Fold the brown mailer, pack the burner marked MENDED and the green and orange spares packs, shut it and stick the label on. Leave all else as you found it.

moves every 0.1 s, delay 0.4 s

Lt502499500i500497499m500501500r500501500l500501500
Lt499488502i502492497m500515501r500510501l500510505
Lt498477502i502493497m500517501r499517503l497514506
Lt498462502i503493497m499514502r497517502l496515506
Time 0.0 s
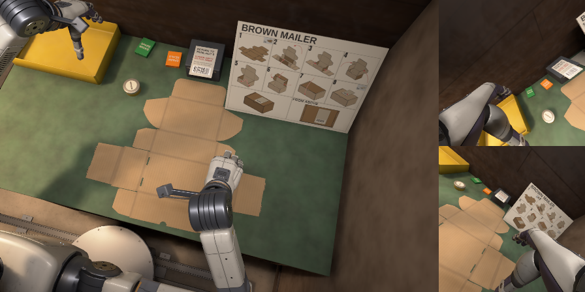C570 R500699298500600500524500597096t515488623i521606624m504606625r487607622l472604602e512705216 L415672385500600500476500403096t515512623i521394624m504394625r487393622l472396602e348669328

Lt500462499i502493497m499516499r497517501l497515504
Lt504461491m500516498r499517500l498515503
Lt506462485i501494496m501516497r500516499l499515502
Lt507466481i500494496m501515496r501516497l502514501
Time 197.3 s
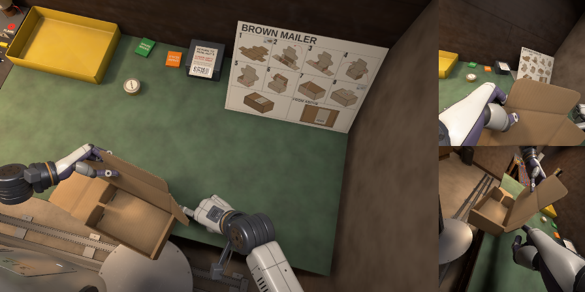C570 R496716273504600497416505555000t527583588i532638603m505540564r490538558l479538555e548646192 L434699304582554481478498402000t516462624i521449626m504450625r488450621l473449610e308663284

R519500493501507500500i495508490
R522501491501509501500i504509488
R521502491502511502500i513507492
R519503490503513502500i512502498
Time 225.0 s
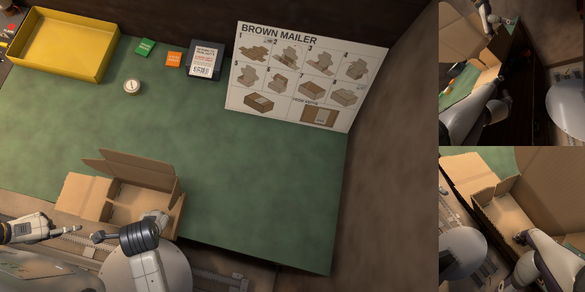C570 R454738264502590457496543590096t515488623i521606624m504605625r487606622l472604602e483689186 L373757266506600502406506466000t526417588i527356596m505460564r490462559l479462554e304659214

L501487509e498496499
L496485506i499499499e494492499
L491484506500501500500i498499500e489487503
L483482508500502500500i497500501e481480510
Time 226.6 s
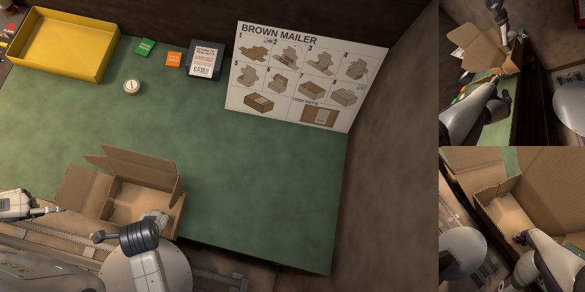C570 R454738264502590457496543590096t515488623i521606624m504606625r487606622l472604602e483689186 L371732280508600502403508477000t526417588i530354593m505460564r490462559l479462554e292647227

L527493517500513502500i493498497e519530529
Rm500523495 L526495516500512502500i498495494
L524496515500511502500i504495495
L515499509i511496495
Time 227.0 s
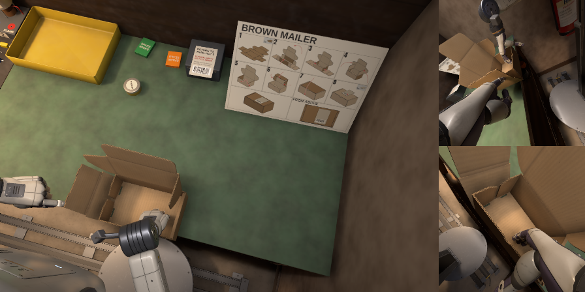C570 R454738264503590457496543590096t515488623i521606624m504605625r487606622l472604602e483689186 L381726287503600500400503497000t526417588i526360601m505460564r490462559l479462554e294656241

L506500504i513496495
L501501501499500500500i513497494
Li508497494
Li500496494
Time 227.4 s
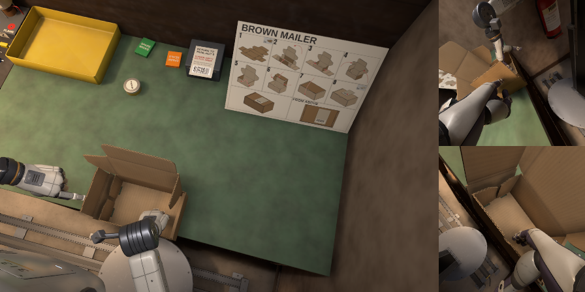C570 R454738264503590457496543590096t515488623i521606624m504605625r487606622l472604602e483689186 L391723293500600500401500516000t526417588i521358600m505460564r490462559l479462554e303668253

Li489499498
Rm500523494 Li488502503
L501500502i487506508
L502501503i488504505
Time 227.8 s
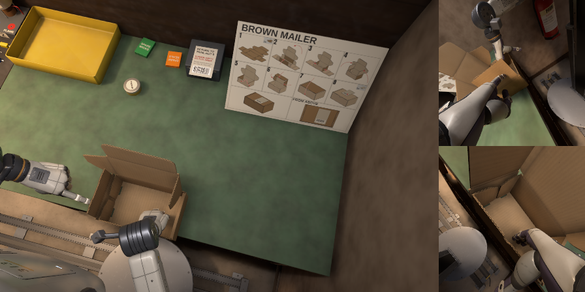C570 R454738264502590457496543590096t515488623i521606624m504605625r487606622l472604602e483689186 L393723294500600500401500517000t526417588i536355594m505460564r490462559l479462554e304670255

Li492504505
L501501503i500504505
Li511502503
Rm500524494 Li512497498
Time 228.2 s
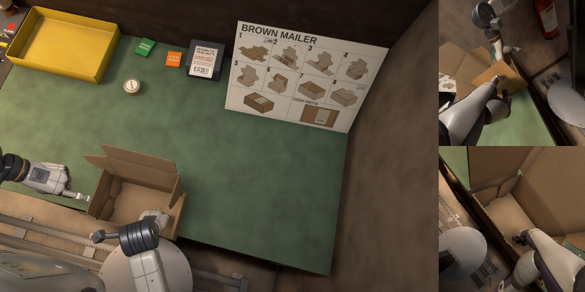C570 R454738264502590457496543590096t515488623i521606624m504605625r487606622l472604602e483689186 L393723294500600500401500517000t526417588i524356596m505460564r490462559l479462554e304670255

Li513492491
Li513492489
Li508496493
Li500496494
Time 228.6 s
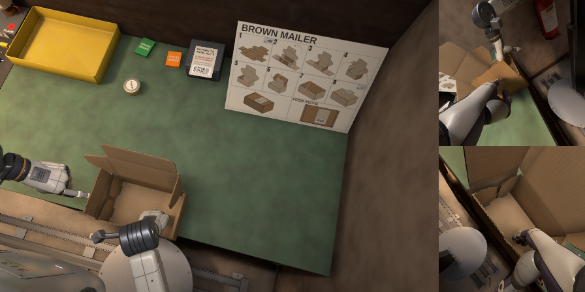C570 R454738264502590457496543590096t515488623i521606624m504605625r487606622l472604602e483689186 L393723294500600500401500517000t526417588i521362602m505460564r490462559l479462554e304670255

Li490496494
Li488500500
Li487505506
Li487508509
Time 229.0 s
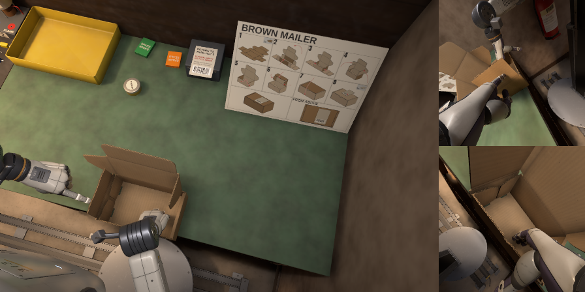C570 R454738264502590457496543590096t515488623i521606624m504605625r487606622l472604602e483689186 L393723294500600500401500517000t526417588i537354593m505460564r490462559l479462554e304670255

Li492505506
Li500504506
Li511505506
Li512501503
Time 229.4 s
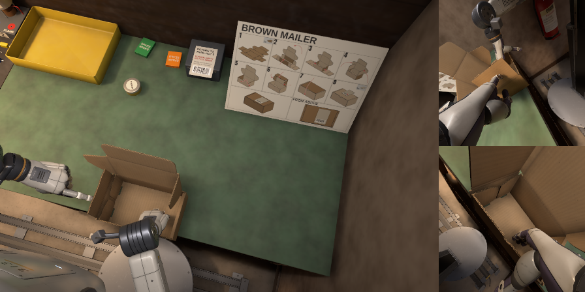C570 R454738264502590457496543590096t515488623i521606624m504605625r487606622l472604602e483689186 L393723294500600500401500517000t526417588i525354593m505460564r490462559l479462554e304670255

Rm500524493 Li512496496
Li513491488
Li508493491
Rm500524494 Li500496494
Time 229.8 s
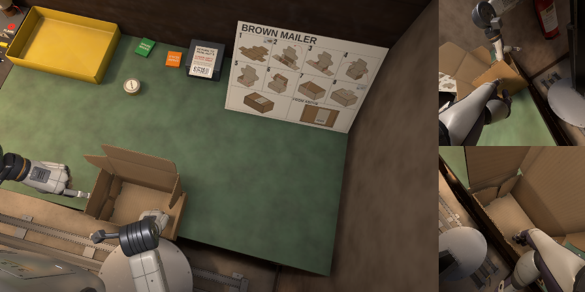C570 R454738264502590457496543590096t515488623i521606624m504605625r487606622l472604602e483689186 L393723294500600500401500517000t526417588i521361602m505460564r490462559l479462554e304670255

Li490495494
Li488496494
Li488500499
Li488505505
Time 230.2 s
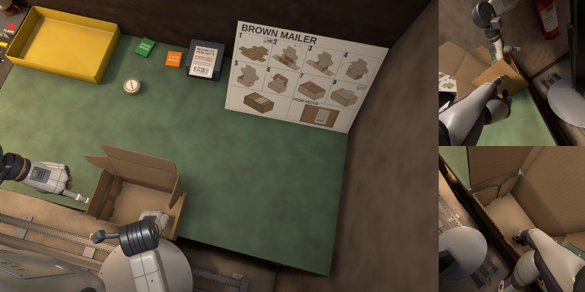C570 R454738264502590457496543590096t515488623i521606624m504605624r487606622l472604602e483689186 L393723294500600500401500517000t526417588i536356595m505460564r490462559l479462554e304670255

Li492508510
Rm500523495 Li500505507
Li510505507
Li511503504
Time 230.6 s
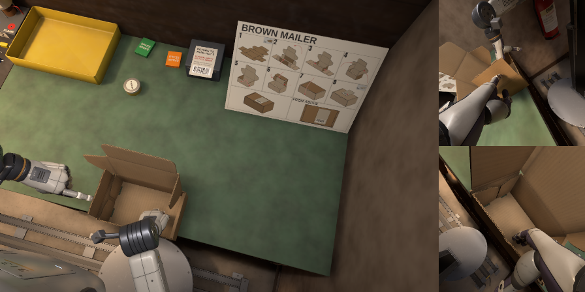C570 R454738264502590457496543590096t515488623i521606624m504605625r487606622l472604602e483689186 L393723294500600500401500517000t526417588i525352590m505460564r490462559l479462554e304670255

Li512500500
Rm500523495 Li512495494
Lt500503506i506498498m500502505r500502504l501502504
Lt495516520i495505506m501499509r500500508l501500507
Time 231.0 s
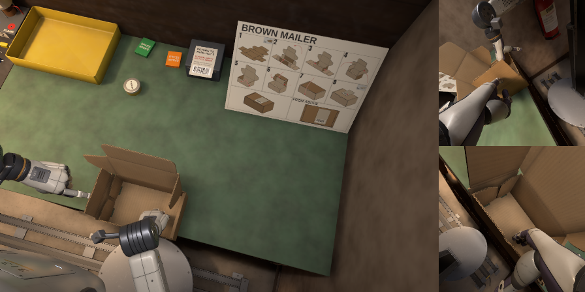C570 R454738264502590457496543590096t515488623i521606624m504605625r487606622l472604602e483689186 L393723294500600500401500517000t526417588i521360600m505460564r490462559l479462554e304670255

Lt493525526m501499509r500500508l501500507
Lt494525521i495505505m500498509r499499509l499500508
Lt495524514i499502501m499498509r498499509l499499508
Lt496522509i499501501m499497509r498498509l499498508
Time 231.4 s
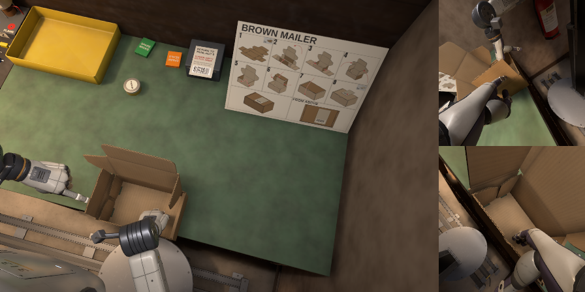C570 R454738264502590457496543590096t515488623i521606624m504605625r487606622l472604602e483689186 L393723294500600500401500517000t526417589i535358599m505460565r490462559l479463555e304670255

Lt497521507i499501501m500496509r499497509l499497508
Lt497517504i498502502m500495509r500496509l500497508
Lm500495509r500496509l500496508
Li498503503m500494509r500495509l500495508
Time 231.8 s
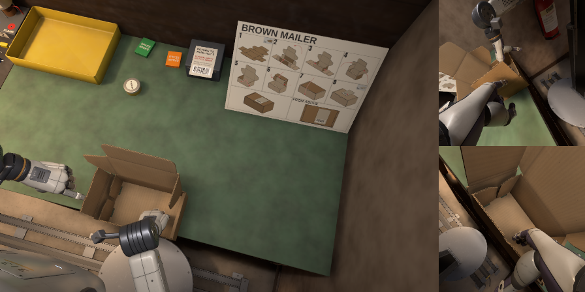C570 R454738264502590457496543590096t515488623i521606624m504605625r487606622l472604602e483689186 L393723294500600500401500517016t520444615i528368609m505459577r489462571l479464566e304670255

Lt500501500i499503502m500493509r500494509l499495508
Li498504502m500492508r501493509l499494507
Lt500501501i499503502m500491508r500492508l500493507
Lt500502502i498502502m500491508r500492508l500492506
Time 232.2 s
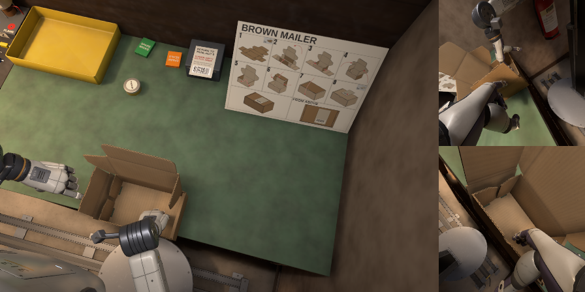C570 R454738264502590457496543590096t515488623i521606624m504605625r487606622l472604602e483689186 L393723294500600500401500517039t516466622i526370611m505453589r488458583l478460576e304670255

Rm501523494 Lt499503502i499503501m499490507r500491508l500493506
Li498504502m499489506r500490507l500495505
Li499503502m500489506r500489506l500497504
Lt500501500i499501501m500488505r500489506l500497503
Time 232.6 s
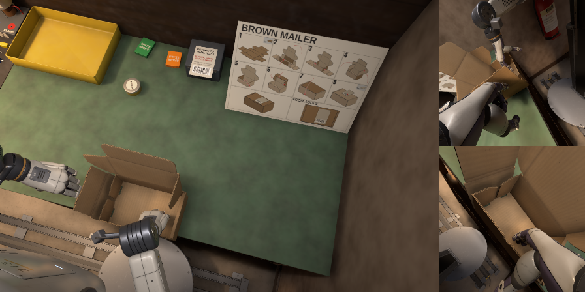C570 R454738264502590457496543590096t515488623i521606624m504605625r487606622l472604602e483689186 L393723294500600500401500517042t516468622i524378616m505444600r489450594l477453586e304670255

Li499502501m500491504r500489505l500497503
L501501501500500499500i498503501m500493504r500491504l500497503
Rm500523494 L504501501498501492500i499502501m500495504r500493504l501498503
L506502501496501485500m500495504l501498503
